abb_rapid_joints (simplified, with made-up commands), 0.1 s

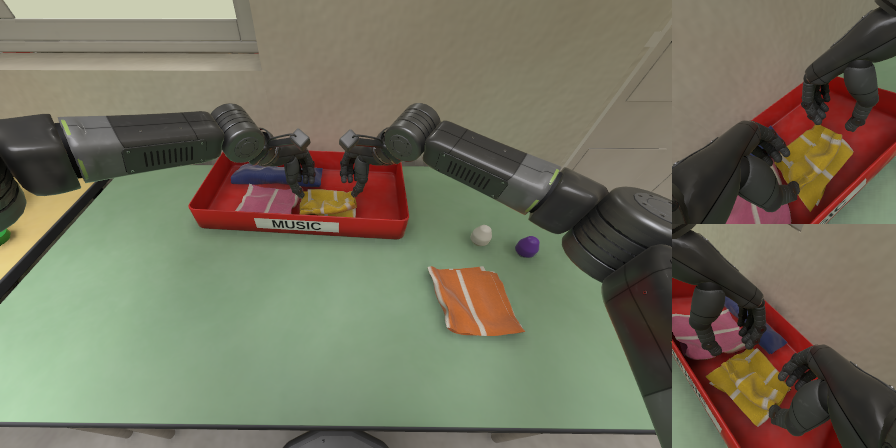R joints 89 26 -80 78 67 -56 39, 642 -34 108, -2 21 -98, 94 34 6, 35, tips 14 22 124, 21 72 125, 4 72 125, -12 72 122, -28 74 109. L joints 110 29 -113 81 87 -36 44, 639 73 107, -2 -22 -98, -95 31 -5, 35, tips 15 -22 124, 21 -72 125, 4 -72 125, -13 -73 122, -27 -75 109. Torso joints 210. Base. Head 0 40. Camera 140 0 516, 68 0 -73, 0 -100 0
T_ROB_R: MoveAbsJ [89.2,25.7,-79.7,78.3,67.3,-55.5,39.1], v10, fine, tool0;
T_ROB_R: g_MoveTo 34.5;
T_ROB_R: Set_thumb [14.4,22.2,124.0];
T_ROB_R: Set_index [20.9,71.8,125.0];
T_ROB_R: Set_middle [3.8,71.7,124.9];
T_ROB_R: Set_ring [-12.5,72.3,121.6];
T_ROB_R: Set_little [-27.6,74.2,109.4];
T_ROB_L: MoveAbsJ [109.6,29.2,-112.8,81.1,86.8,-36.4,44.1], v10, fine, tool0;
T_ROB_L: g_MoveTo 35.3;
T_ROB_L: Set_thumb [14.6,-21.6,124.2];
T_ROB_L: Set_index [21.0,-71.8,125.2];
T_ROB_L: Set_middle [3.7,-72.2,125.5];
T_ROB_L: Set_ring [-12.8,-72.7,121.6];
T_ROB_L: Set_little [-27.3,-74.6,109.4];
Set_torso [209.5];
Set_base [0.0,0.0,0.0];
Set_head [0.0,40.0];

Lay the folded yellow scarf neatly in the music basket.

T_ROB_R: MoveAbsJ [89.3,25.4,-79.8,77.9,67.4,-55.9,39.2], v20, fine, tool0;
T_ROB_R: g_MoveTo 34.7;
T_ROB_R: Set_thumb [14.5,21.9,124.1];
T_ROB_R: Set_index [20.9,71.9,124.9];
T_ROB_R: Set_ring [-12.5,72.1,121.6];
T_ROB_R: Set_little [-27.5,74.4,109.4];
T_ROB_L: MoveAbsJ [109.7,29.4,-112.5,81.0,87.3,-36.7,43.2], v20, fine, tool0;
T_ROB_L: g_MoveTo 35.4;
T_ROB_L: Set_thumb [14.8,-21.4,124.2];
T_ROB_L: Set_index [20.9,-72.0,125.0];
T_ROB_L: Set_middle [3.7,-72.3,125.5];
T_ROB_L: Set_ring [-12.8,-72.8,121.5];
T_ROB_L: Set_little [-27.3,-74.7,109.4];
